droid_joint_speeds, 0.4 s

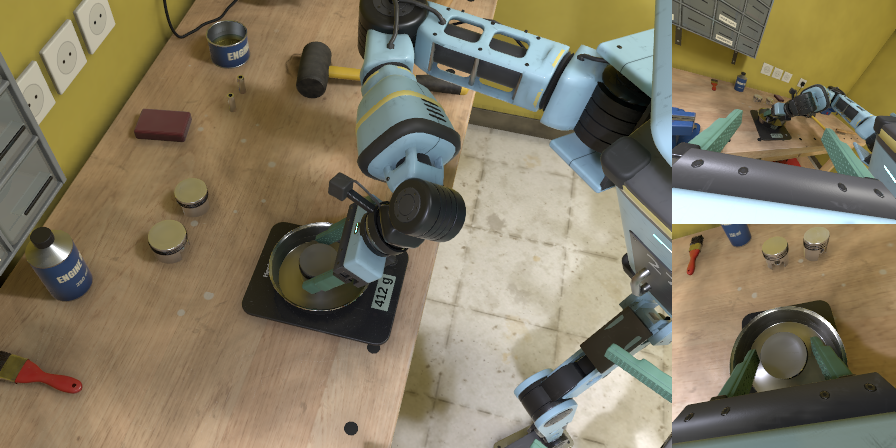R joints 127 61 -103 134 -129 100 113, 480 -336 944, 50 -43 -75, -65 -76 -1, 72. L joints 66 30 -20 141 -103 58 15, 392 36 1134, 27 -96 -7, -94 -28 21, 110. Torso joints 386. Camera 704 127 1741, -28 -52 -81, -88 48 -1

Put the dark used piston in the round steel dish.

[0.35, -0.11, 0.17, 0.17, 0.34, 0.38, 0.04, 0.04, 0.00, 0.00, 0.00, 0.00, 0.00, 0.00, 0.00, 0.00, 0.000]
